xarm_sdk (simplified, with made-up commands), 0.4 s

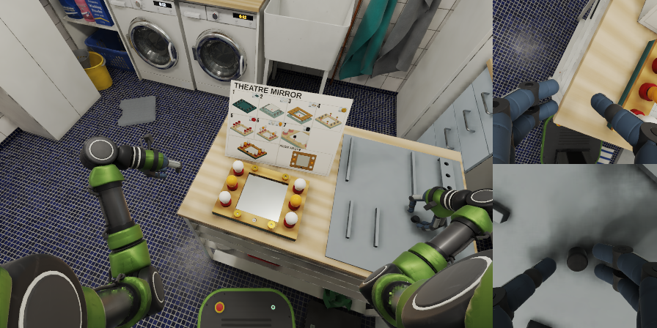R 398 -584 32, -3 0 -100, -94 -34 3, 37, tips 0 -28 145, 12 26 147, -12 27 147. L 509 249 147, 28 -19 -94, 5 -98 21, 32, tips 0 25 146, 12 -24 147, -12 -24 146. Base. Head 0 57. Camera 103 -1 827, 54 0 -84, 0 -100 0
right.set_servo_cartesian([397.5, -584.0, 32.4, 178.4, 0.3, -70.2])
right.set_gripper_position(250)
right.move_thumb(0.0, -27.7, 145.5)
right.move_index(11.5, 25.9, 146.9)
right.move_middle(-11.5, 27.0, 146.7)
left.set_servo_cartesian([509.4, 248.9, 146.6, 167.4, -15.5, 6.5])
left.set_gripper_position(215)
left.move_thumb(0.0, 24.9, 145.8)
left.move_index(11.5, -24.2, 146.8)
left.move_middle(-11.5, -23.9, 146.4)
base.move(0.0, 0.0, 0.0)
head.move(0.1, 57.3)

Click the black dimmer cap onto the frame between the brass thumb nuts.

right.set_servo_cartesian([397.7, -584.2, 26.9, 178.5, 0.2, -70.2])
right.set_gripper_position(215)
right.move_thumb(0.0, -24.8, 145.6)
right.move_index(11.5, 24.3, 147.0)
right.move_middle(-11.5, 24.1, 146.8)
left.set_servo_cartesian([509.2, 249.0, 146.7, 167.3, -15.5, 6.5])
left.set_gripper_position(214)
left.move_thumb(0.0, 24.8, 145.9)
left.move_index(11.5, -24.3, 146.7)
left.move_middle(-11.5, -24.3, 146.5)
